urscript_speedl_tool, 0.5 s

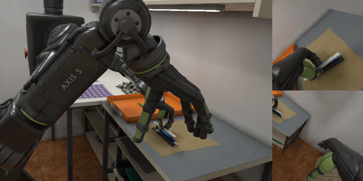R 73 199 384, 0 100 0, 91 0 41, 96, tips 15 -12 123, 21 106 124, 4 106 125, -13 107 122, -28 104 102. L 162 466 950, 0 100 1, -91 0 -42, 8, tips 15 -34 125, 24 -57 125, 6 -56 125, -10 -43 56, -22 -42 51. Base. Camera 1318, 2 30 95, 100 -7 0

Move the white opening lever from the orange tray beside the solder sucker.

speedl(in_tool([0.000, 0.000, 0.000, 0.00, 0.00, 0.00]), a=5) # right
rq_move(0) # right
set_thumb([0.000, 0.000, 0.000]) # right
set_index([0.000, 0.000, 0.000]) # right
set_middle([0.000, 0.000, 0.000]) # right
set_ring([0.000, 0.000, 0.000]) # right
set_little([0.000, 0.000, 0.000]) # right
speedl(in_tool([0.000, 0.006, 0.026, 0.01, -0.12, 0.10]), a=5) # left
rq_move(255) # left
set_thumb([-0.002, 0.001, 0.001]) # left
set_index([0.000, 0.000, 0.000]) # left
set_middle([-0.001, 0.003, -0.001]) # left
set_ring([0.000, 0.000, 0.000]) # left
set_little([0.000, 0.000, 0.000]) # left
set_base([0.000, 0.000, 0.000])
